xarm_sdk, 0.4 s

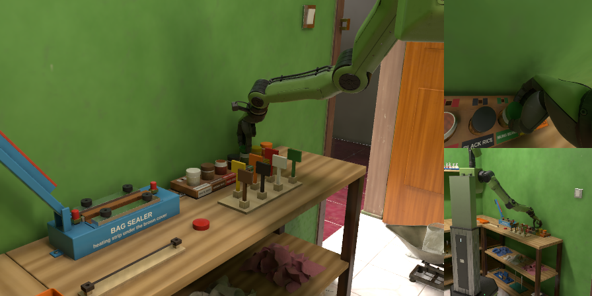R 495 -540 886, 0 0 -100, 46 -89 0, 36, tips 15 21 124, 23 72 125, 6 71 125, -10 42 56. Base. Camera 222 816 1320, 24 -92 -30, -97 -26 1
arm.set_servo_cartesian([494.5, -539.8, 885.7, -180.0, 0.0, 27.2])
arm.set_gripper_position(319)
arm.move_thumb(14.9, 20.5, 124.2)
arm.move_index(23.4, 71.8, 125.4)
arm.move_middle(6.3, 71.3, 125.4)
arm.move_ring(-9.8, 42.1, 55.7)
base.move(0.0, 0.0, 0.0)

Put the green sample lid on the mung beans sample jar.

arm.set_servo_cartesian([494.5, -540.1, 872.3, -180.0, -0.1, 29.3])
arm.set_gripper_position(334)
arm.move_thumb(14.9, 19.5, 124.2)
arm.move_index(23.5, 73.8, 125.3)
arm.move_middle(6.3, 72.5, 125.4)
arm.move_ring(-9.8, 42.2, 55.6)
